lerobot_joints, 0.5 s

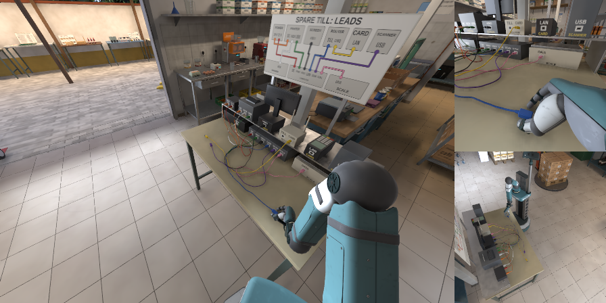R joints -23 41 143 -55 53, 456 204 14, 18 59 -78, 96 -29 1, 16, tips 16 25 124, 15 70 125, 6 43 74. Torso joints 657. Base. Head 32 42. Camera 11 218 766, 63 40 -67, 54 -84 0
{"j1.pos": -22.6, "j2.pos": 40.7, "j3.pos": 142.7, "j4.pos": -55.0, "j5.pos": 52.5, "grip.pos": 17, "thumb_x.pos": 16.0, "thumb_y.pos": 25.2, "thumb_z.pos": 124.5, "index_x.pos": 15.0, "index_y.pos": 69.7, "index_z.pos": 125.4, "middle_x.pos": 6.1, "middle_y.pos": 43.1, "middle_z.pos": 74.1, "t1.pos": 657.0, "forward.pos": 0.0, "left.pos": 0.0, "turn_left.pos": 0.0, "pan.pos": 32.3, "tilt.pos": 42.0}

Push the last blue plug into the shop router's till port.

{"j1.pos": -22.5, "j2.pos": 40.8, "j3.pos": 142.7, "j4.pos": -55.1, "j5.pos": 52.5, "grip.pos": 5, "thumb_x.pos": 15.2, "thumb_y.pos": 33.3, "thumb_z.pos": 124.7, "index_x.pos": 15.2, "index_y.pos": 61.0, "index_z.pos": 125.5, "middle_x.pos": 6.0, "middle_y.pos": 42.6, "middle_z.pos": 74.5, "t1.pos": 656.9, "forward.pos": 0.0, "left.pos": 0.0, "turn_left.pos": 0.0, "pan.pos": 32.3, "tilt.pos": 42.0}
